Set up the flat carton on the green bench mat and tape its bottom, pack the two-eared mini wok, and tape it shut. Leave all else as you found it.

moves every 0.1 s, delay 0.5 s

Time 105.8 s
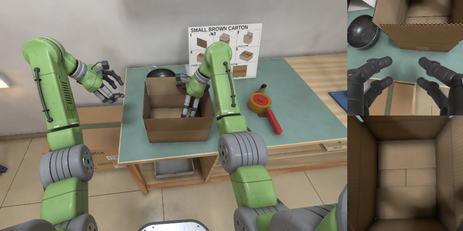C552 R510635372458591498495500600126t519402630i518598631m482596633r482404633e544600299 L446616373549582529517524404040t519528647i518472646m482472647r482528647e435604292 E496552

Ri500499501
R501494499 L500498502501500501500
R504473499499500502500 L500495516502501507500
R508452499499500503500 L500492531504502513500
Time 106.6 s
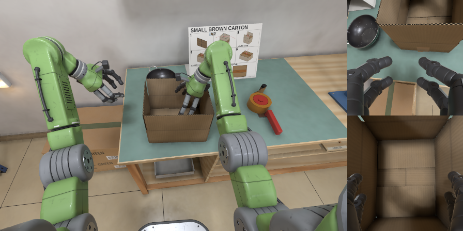C552 R510633372458591498495500600126t519426647i518574647m482574647r482426646e544600299 L446616375548583529516525404040t519528647i518472646m482472647r482528647e435604292 E496552

R560496502499500514500e536499508 L500493527505501513500
R560498502499501515500 L500493527504501512500
R554498499500505514500 L500493525504501511500
R544498494501511513500 L500495521504501510500
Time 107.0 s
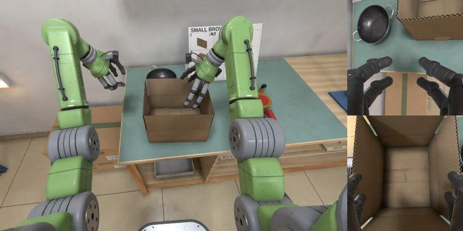C552 R518614372451587498495500600126t519426646i518574647m482574647r482426646e548586300 L446614390531589533507532406040t519528647i518472646m482472647r482528647e438599303 E496552

R529498487502519512500 L499495516504501508500
R516496483502526511500 L499495512504501506500
R509495480502529510500e498520473 L498496510503500505500e504501510
R506495482502528509500 L498497509502500505500
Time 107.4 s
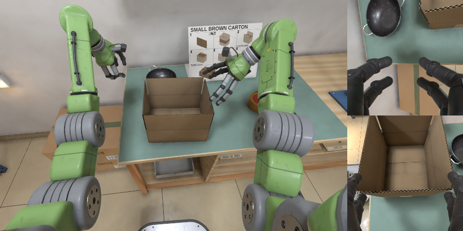C552 R541611373434575498497500600126t519426646i518574647m482574647r482426646e561583302 L445611401516591537499538407040t519528647i518472646m482472647r482528647e441593311 E496552

R503497488502518506500
L500500502
L500500500501500500500
hold
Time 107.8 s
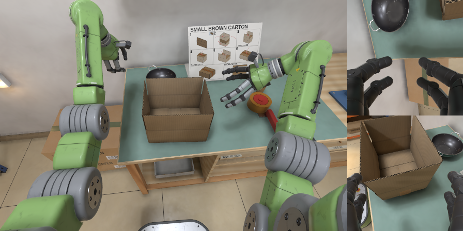C552 R552610369425563521526499597126t519426647i518574647m482574647r482426646e568590290 L444609408507591541493541409040t519528647i518472646m482472647r482528647e444590315 E496552

hold
hold
hold
R499500498 L499499498
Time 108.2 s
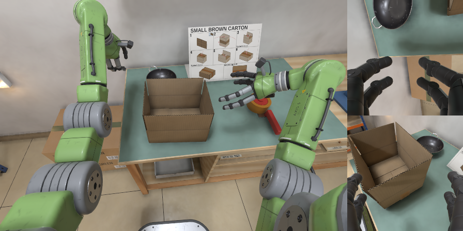C552 R554609366427557538546500589126t519426646i518574647m482574647r482426646e565600278 L444610411504591542491542410040t519528647i518472646m482472647r482528647e446591318 E496552

R499500498
hold
hold
B500500498
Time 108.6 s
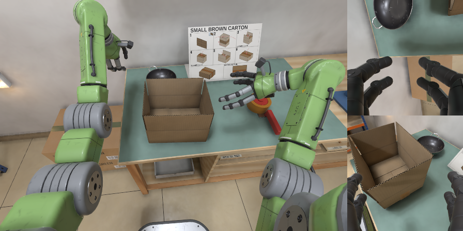C552 R553609366427557537545500589126t519426646i518574647m482574647r482426646e565600278 L444610411504591542491542410040t519528647i518472646m482472647r482528647e445591318 E496552

B500500487
B500500469
B500500454
B500500447
B500500453
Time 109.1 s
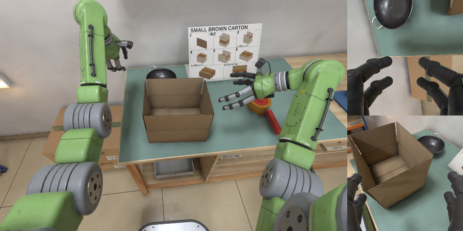C552 R553609366427557537545500589126t519426646i518574647m482574647r482426646e565600278 L444610411504591542491542410040t519528647i518472646m482472647r482528647e445591318 E496552

B500500468
L498499498
hold
hold
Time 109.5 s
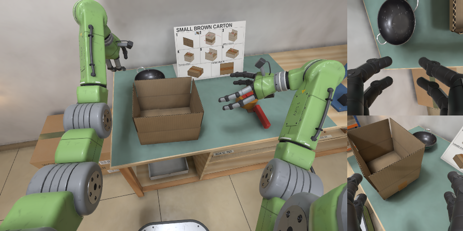C552 R553609366427558537545500589126t519426646i518574647m482574647r482426646e564600279 L444610411504591542491542410040t519528647i518472646m482472647r482528647e444591317 E496552

hold
hold
hold
L500521499
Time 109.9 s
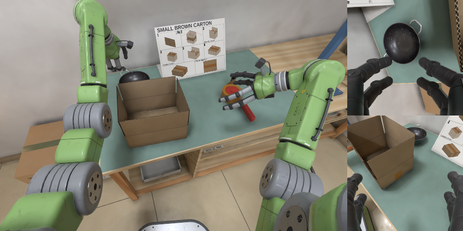C552 R553609366427557537545500589126t519426646i518574647m482574647r482426646e565600278 L444609411504591542491542410040t519528647i518472646m482472647r482528647e445591318 E496552

L499544500
L499558501
L499556501
L499555500
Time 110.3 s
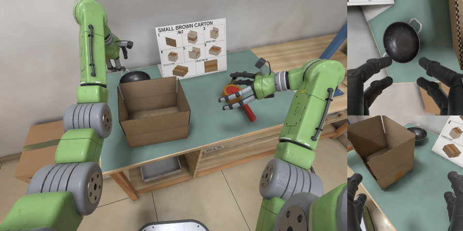C552 R553609366427557537545500589126t519426646i518574647m482574647r482426646e565600278 L444610411504591542491542410040t519528647i518472646m482472647r482528647e445591318 E496552

L499551500
L500533500
L500512499
hold
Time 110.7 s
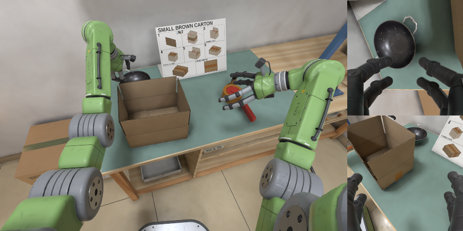C552 R553609366427557537545500589126t519426646i518574647m482574647r482426646e565600278 L444627412504591542491542410040t519528647i518472646m482472647r482528647e446599315 E496552

hold
hold
L501512505499500500500t500497500i500502500m500503500r500497500
L501524512498499501500t500495500i500504500m500505500r500495500
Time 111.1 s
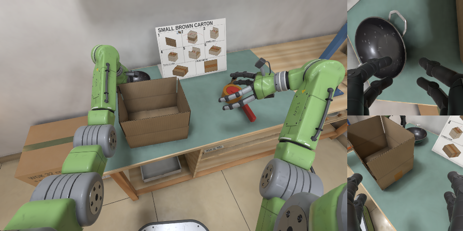C552 R553609366427557537545500589126t519426646i518574647m482574647r482426646e565600278 L444644412504591542491542410040t519528647i518472646m482472647r482528647e446608312 E496552

L501529514497499501500i500504500
L501525513t500497499i500504499m500504499r500496499
L501521509t500491497i500513497m500513496r500487496
L500518507t499500500i500501500m500501500r500499500
L500517506t500502501m500498501r500502501
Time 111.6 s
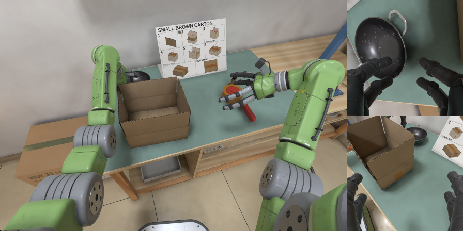C552 R553609366427557537545500589126t519426646i518574647m482574647r482426646e565600278 L444646413504591541491541409039t519527647i518472646m482472647r482527647e446608312 E496552

L500515506i500495502r500506502
L500509503500500500500
hold
L499499498
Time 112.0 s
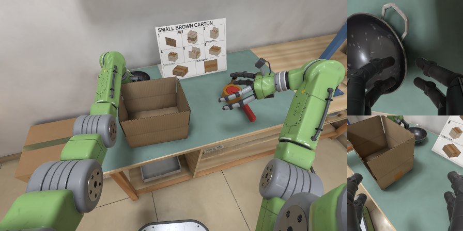C552 R553609366427557537545500589126t519426646i518574647m482574647r482426646e565600278 L445657418503592538492538408027t519521646i518478645m482479646r482521646e446602317 E496552

L499499498
hold
hold
Lt500497500i500503500m500502500r500498500
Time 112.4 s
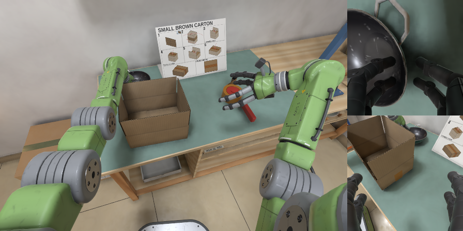C552 R553609366427557537545500589126t519426646i518574647m482574647r482426646e565600278 L445664421503592538492538408030t519523647i518477646m482478646r482522646e446596320 E496552

Lt500495500i500505500m500505500r500495500
Lt500495500i500505500
Lt500495500i500505500m500505500r500495500
Lt500495500i500505500m500505500r500495500
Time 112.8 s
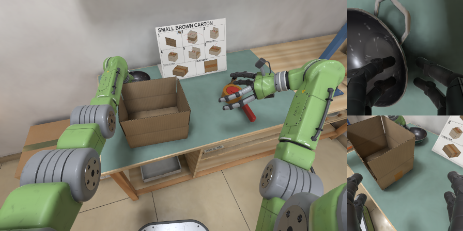C552 R553609366427557537545500589126t519426646i518574647m482574647r482426646e565600278 L445664421503592538492538408030t519523647i518477647m482478646r482522646e446596320 E496552

Lt500495500i500505500m500505500r500495500
Lt500495500i500505500m500505500r500495500
Lt500495500i500505500m500505500r500495500
Lt500495500i500505500m500505500r500495500
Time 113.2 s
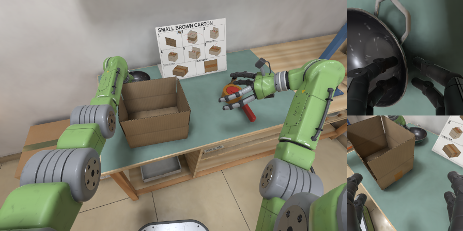C552 R553609366427557537545500589126t519426646i518574647m482574647r482426646e565600278 L445664421503592538492538408021t519518647i518481647m482482646r482518646e446596320 E496552

Lt500495500i500505500m500505500r500495500
Lt500499500i500505500m500505500r500495500
Lt500501500i500506500m500501500r500495500
Lt500492496i500510495m500510495r500490495
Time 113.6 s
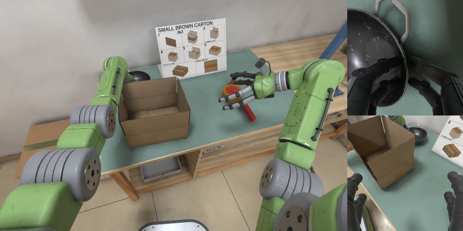C552 R553609366427557537545500589126t519426646i518574647m482574647r482426646e565600278 L445664421503592538492538408009t519512647i518487647m482487647r482513647e446596320 E496552

Lt500478488i500528483m500528483r500472483
Lt500468479i500542466m500542467r500458466
Lt500467477i500544462m500544463r500456463
hold
Lr500457464
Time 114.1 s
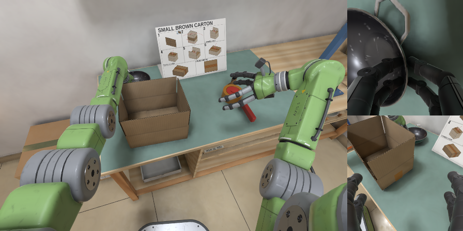C552 R553609366427557537545500589126t519426646i518574647m482574647r482426646e565600278 L445664421503592538492538408001t519510647i518492648m482491647r482509648e446596320 E496552

hold
hold
hold
hold
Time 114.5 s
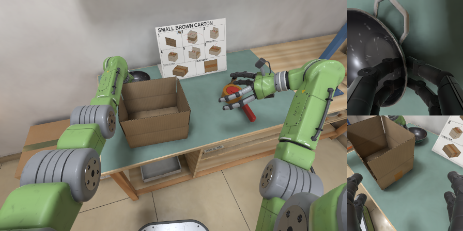C552 R553609366427557537545500589126t519426646i518574647m482574647r482426646e565600278 L445663421503592539492539408000t519506646i518494646m482493646r482506646e446596320 E496552

L500500496
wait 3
R499497499 L499497497
R499492499e500493502 L499492497e500489502
R500485499e500485501 L499484498e500480502
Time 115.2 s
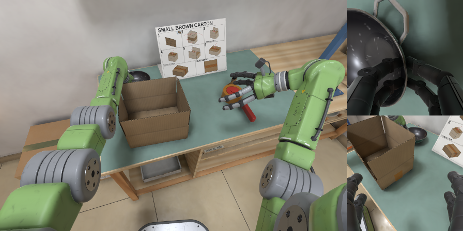C552 R553609366427557537545500589126t519426646i518574647m482574647r482426646e565600278 L445664421503592539492539408000t519506645i518494646m482493646r482506646e446597320 E496552

R500477498e501479502 L500476498e500474502
R500472498e501476503 L500469498m500544463r500458465e500474501
R499472498e501476503 L500470497e500475501
R499474498e501477502 L500471498t499470479i500544463r500459467e500475500
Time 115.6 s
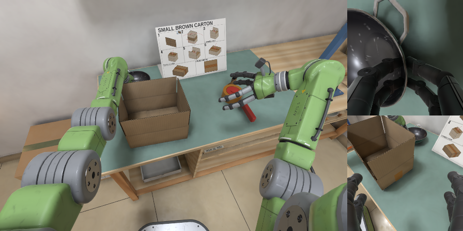C552 R553609366427557537545500589126t519426646i518574647m482574647r482426646e565600278 L445664421503592539492539408000t519506645i518493646m482493646r482506646e446598320 E496552

R499476499e500478502 L500474498e500476500
R500476499e501477502 L500474499e500476501
R500478499e500478502 L500476498e500476500
R500477498e500477501 L500476498t500471480i500545462m500545462r500460468e500476500
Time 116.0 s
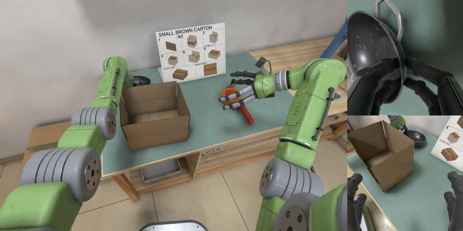C552 R553608366427557537545500589126t519426646i518574647m482574647r482426646e565600278 L445663421503593538492538408000t519505645i518493646m482493646r482505645e446597320 E496552

R500478498e500477501 L500477498e500475501
R500482498e500479500 L500481498e500475501
Le500485502
L499496498
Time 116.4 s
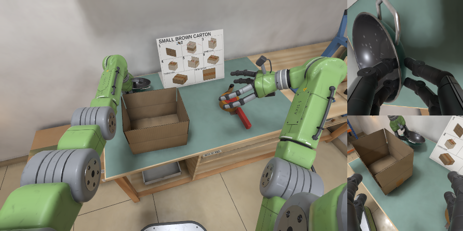C552 R553607366427557537545500589126t519426646i518574647m482574647r482426646e565599278 L445662421503593538492538408000t519505644i518493646m482492646r482505644e446597320 E496552

hold
hold
Li500545461r500460469
R499498498 L500496497502500500500
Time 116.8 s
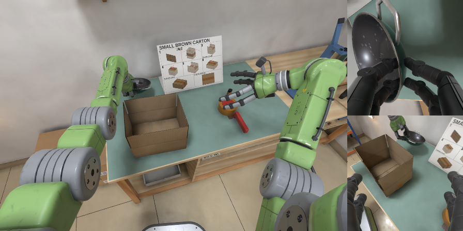C552 R553609366427557537545500589126t519426646i518574647m482574647r482426646e565600278 L445663421503593538492538408000t519505645i518493646m482493646r482505644e446597320 E496552

L505478492501506500500
L510455484501514500500
L514439480501519500500
L514439477500521500500
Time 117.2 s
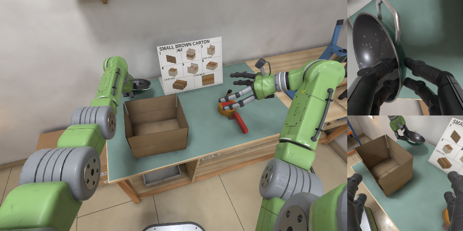C552 R553610365427557537545500589126t519426646i518574647m482574647r482426646e565600278 L445664421503593538492538408000t519505644i518493647m482493646r482505644e446597320 E496552

L516444477500523501500
L517452476499525501500t499471481m500545461r500461471
L519464473499527500500
L521473471499530500500
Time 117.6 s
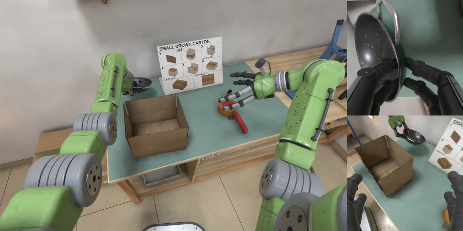C552 R553609365427557537545500589126t519426646i518574647m482574647r482426646e565600278 L447656418506592538484538409000t519505644i518493647m482492646r482505644e447603316 E496552

L523485468499533500500
L525491467499535501500
L525496466498535501500
L526497466499536500500
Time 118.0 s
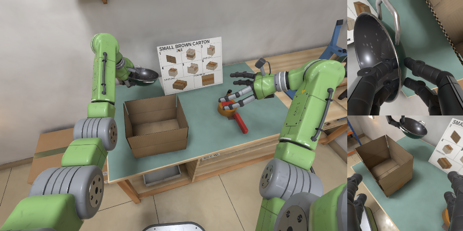C552 R553609366427557537545500589126t519426646i518574647m482574647r482426646e565600278 L453634409516592535456538419000t519505644i518493647m482492646r482505644e447603315 E496552

L527498466499536500500i500545460m500546460
L527498466499536501500
L527497466498536501500
L526497467498535500500
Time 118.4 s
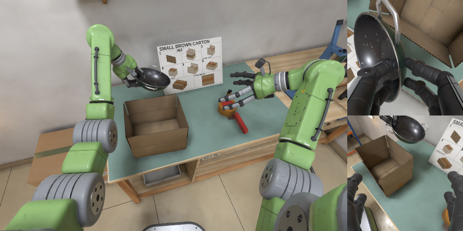C552 R553609366427557537545500589126t519426646i518574647m482574647r482426646e565600278 L463626396528593524425537446000t518505645i518493647m482492646r482505644e448603312 E496552

L519497475498525500500
Re500501501 L508498488499512499500e504482496
hold
hold
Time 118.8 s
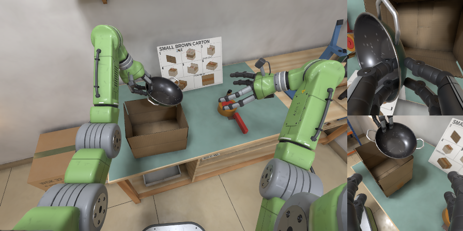C552 R553609366427557537545500589126t519426646i518574647m482574647r482426646e565600278 L474626383534594508407534489000t518505645i518493647m482492646r482505644e451602309 E496552

Lt500472481i500546459m500546459r500461472
L499498498
hold
L500498498499500499500 B500500503
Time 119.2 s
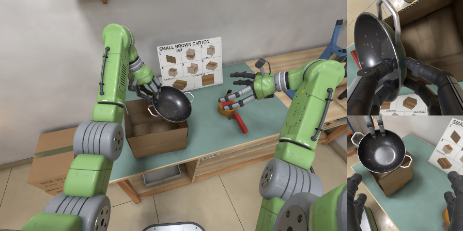C552 R553610366427557537545500589126t519426646i518574647m482574647r482426646e565601278 L481626373533594495408533520000t518505645i518493647m482492646r482505644e454594305 E496552

B502500516
B504500533
L497499499 B506500547
B506501548
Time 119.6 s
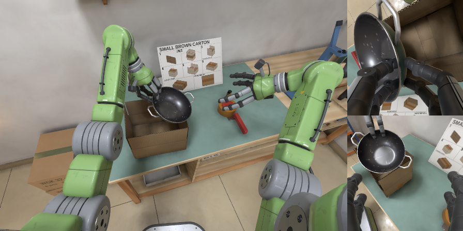C552 R553610366427557537545500589126t519426646i518574647m482574647r482426646e565601278 L481626373533594494408534521000t519505644i518493646m482493646r482505645e455594304 E496552

B505501538
Lt499472482i500546458r500462473 B503500520
hold
hold
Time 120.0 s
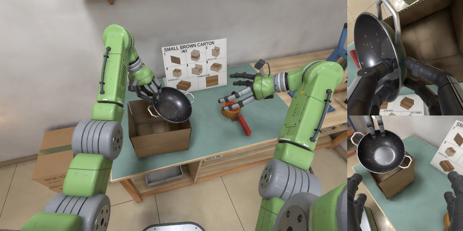C552 R553610366427557537545500589126t519426646i518574647m482574647r482426646e564601279 L481626373533594493408534520000t519505644i518493646m482493646r482505645e454593305 E496552

hold
hold
hold
hold
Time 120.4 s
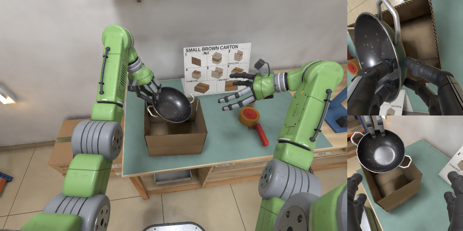C552 R553610365427558537545500589126t519426646i518574647m482574647r482426646e566601277 L481627373534594493408535520000t519505645i518493646m482493646r482505645e456593303 E496552

hold
hold
hold
Re500499502 L509515500501500506500e511508501
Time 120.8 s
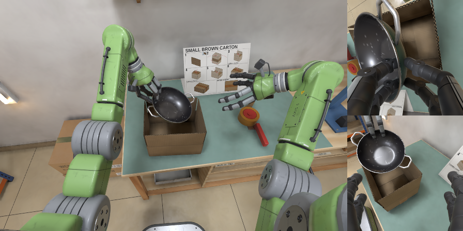C552 R553610366427557537545500589126t519426646i518574647m482574647r482426646e564601279 L481626373534594493408534520000t518505645i518493646m482493646r482505645e454593305 E496552

Re500498501 L517531502502501513500i500546457m500546458r500462474e521515500
L518541501503501515500e522518497
L514539501503501512500
L508541499503500509500
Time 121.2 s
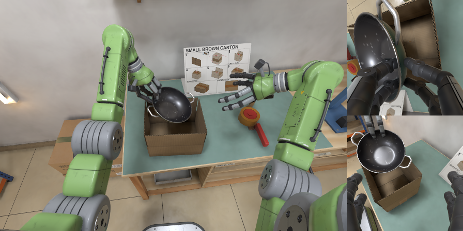C552 R553610366427557537545500589126t519426646i518574647m482574647r482426646e565601278 L481626373534594493408534520000t518505645i518493646m482493646r482505645e455593304 E496552

L504540498503500507500
L501542497502500507500
L501541498502500507500
L501540498502500506500
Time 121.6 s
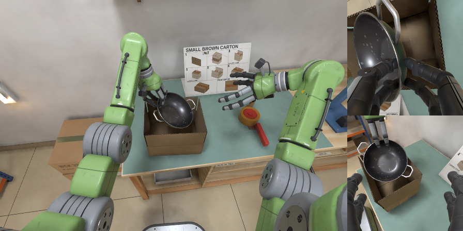C552 R553610366427557537545500589126t519426646i518574647m482574647r482426646e565600278 L486636374520598495405521522000t518505645i518493646m482493646r482505645e461597304 E496552

L501537498502500505500
L499531499502500505500
L497525499502500504500
L496521499502500503500i500546456m500546457r500463475
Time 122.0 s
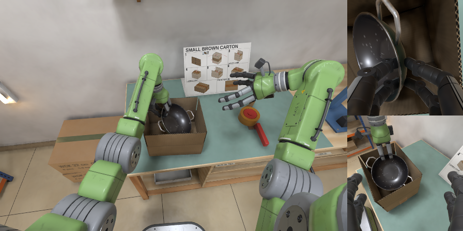C552 R553609366427557537545500589126t519426646i518574647m482574647r482426646e565600278 L488654374508600498403508522000t518505645i518493646m482493646r482505645e465607302 E496552

L495522499501500502500
L495521499501500502500m500545459r500461473
L494521499501500502500
L494522498t500469480m500544459r500459471
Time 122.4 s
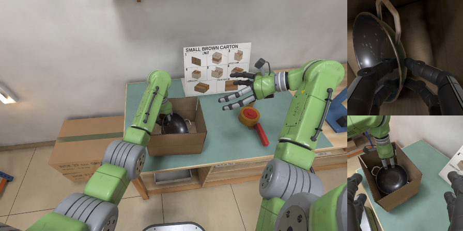C552 R553610366427557537545500589126t519426646i518574647m482574647r482426646e565600278 L488669374499600499403499522000t518505645i518493646m482493646r482505645e467614300 E496552

L494522497t500468479r500458469
L495520497t500466477i500541462m500539465r500454464
L496517498t499464476i500540465m500537468r500452462
L498511498
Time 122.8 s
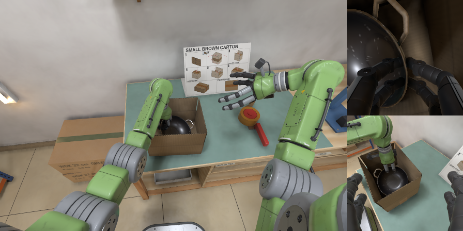C552 R553610366427557537545500589126t519426646i518574647m482574647r482426646e565600278 L486678375496600501403495522000t519507646i518494646m482494645r482507646e467617300 E496552

Lt499463475i500539466m500536470r500452463
Lt499463474i500538467m500535472
L500500498500500502500
hold
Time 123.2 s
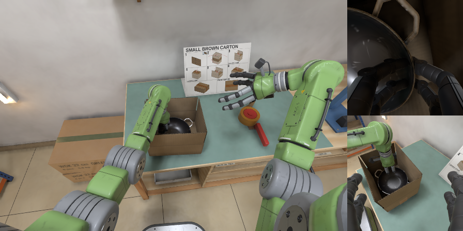C552 R553610366427557537545500589126t519426646i518574647m482574647r482426646e565600278 L484686374495600501403495522000t519510648i518498643m482499642r482512649e466619299 E496552

Lt500470482i500531478m500527481r500460474
L499501498500500502500t500489495i500512494m500510495r500485494
Lt500501500i500499500m500499500r500501500
Lt500501500
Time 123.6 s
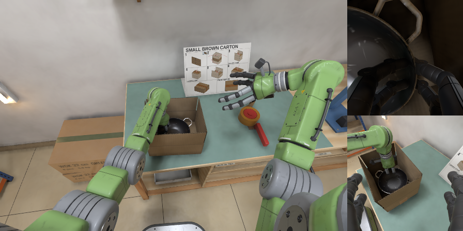C552 R553610366427557537545500589126t519426646i518574647m482574647r482426646e565600278 L484689375495600502403495522000t519511648i518498642m482499641r482512649e466620299 E496552

Lt500501499i500497500m500497500r500501499
Lt500501499i500497500r500501499
Lt500505499i500492502m500492502r500505499
Lt500508499i500487503m500486504r500508498
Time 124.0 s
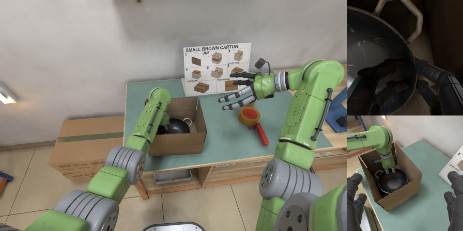C552 R553610366427557537545500589126t519426646i518574647m482574647r482426646e565600278 L483689374494600502403494522000t519512649i518498642m482500641r482514650e466620299 E496552

Lt500505499i500488503m500487504r500505498
Lt500501499i500492502m500490503r500501498
Li500496502m500495502
Li500498501m500497501
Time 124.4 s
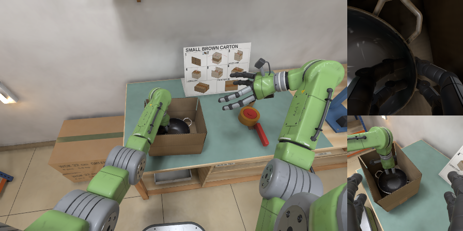C552 R553610366427557537545500589126t519426646i518574647m482574647r482426646e565600278 L483689374493600501403493522003t519515648i518495642m482497641r482516649e466620299 E496552

Li500498501m500498501r500499500
hold
hold
hold
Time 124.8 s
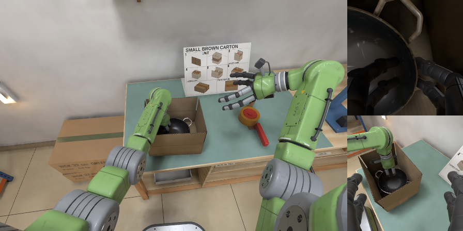C552 R553610366427557537545500589126t519426646i518574647m482574647r482426646e565600278 L483689374493600501403493522021t519520647i518483645m482484645r482521647e466620299 E496552

hold
L499499500
hold
L499499500
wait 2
L499486497t500502500i500497500m500497500r500502500
L499472496t500508500i500491500m500491500r500508500
L501459497500501498500m500491500r500508500
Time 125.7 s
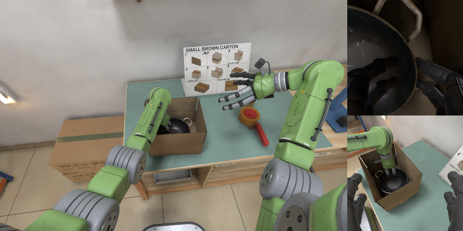C552 R553610366427557537545500589126t519426646i518574647m482574647r482426646e565600278 L483689375493600502403493522023t519520647i518481647m482481647r482519647e466620299 E496552

L502453496500501497500r500507500
L503444497499500496500t500504500r500503500
L502440498498500494500
L496437501497500490500t500501500
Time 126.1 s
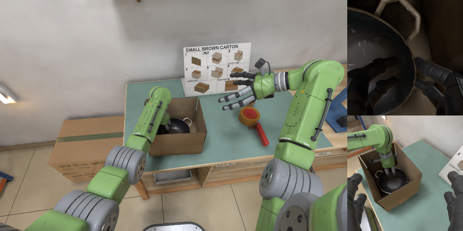C552 R553610366427557537545500589126t519426646i518574647m482574647r482426646e565600278 L483686374493600502403493522025t519520647i518480647m482480647r482521647e466620299 E496552

L489440501496499486500e484469514
L483447501494496484500t500499500
L480458500493491483500
L478476497490483485500
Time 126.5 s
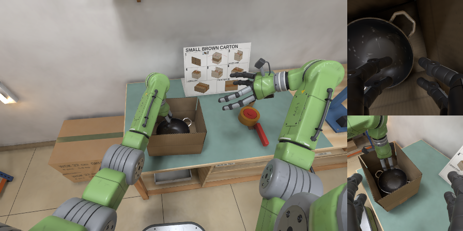C552 R553610366427557537545500589126t519426646i518574647m482574647r482426646e565600278 L485666373498600502403497523040t519528647i518472647m482472647r482528647e466616298 E496552

L476490494488476486500
L476499492487472487500
L477501492487472488500
L477502492486472488500
